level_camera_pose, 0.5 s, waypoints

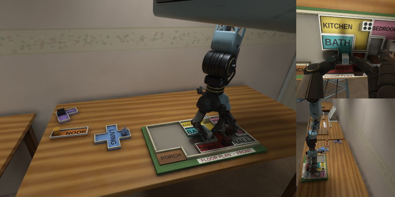R 251 432 551, 6 100 3, 97 -7 24, 31, tips 0 -29 175, 30 104 173, 0 26 177, -30 102 173. Camera 491, 1 47 88, 100 -1 0
R563608388506600503597493524031t500500500i500500500m500500500r500500500

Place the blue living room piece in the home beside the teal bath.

R547594389508600501597492524044t500494501i500517488m500507500r500522484
